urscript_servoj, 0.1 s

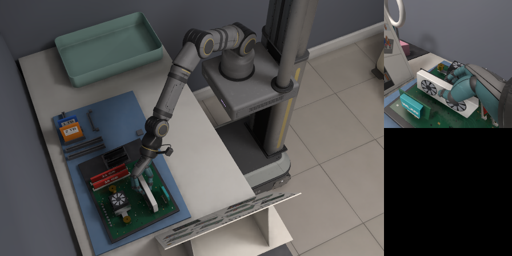R joints -19 52 15 74 12 6 14, 599 362 82, 0 53 -85, 99 12 7, 12, tips 16 28 104, 20 53 105, 6 51 105. Torso joints 516. Base. Camera 723 1065 1398, -23 -54 -81, -91 42 -2
servoj([-0.3311, 0.9097, 0.2623, 1.2867, 0.2091, 0.1048, 0.2523])
rq_move(218)
set_thumb([0.016, 0.028, 0.104])
set_index([0.020, 0.053, 0.105])
set_middle([0.006, 0.051, 0.105])
set_torso([0.516])
set_base([0.000, 0.000, 0.0000])

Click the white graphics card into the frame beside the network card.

servoj([-0.3348, 0.9495, 0.2617, 1.2707, 0.2058, 0.0946, 0.2468])
rq_move(255)
set_thumb([0.020, 0.071, 0.073])
set_index([0.016, 0.027, 0.093])
set_middle([0.004, 0.029, 0.091])
set_torso([0.515])
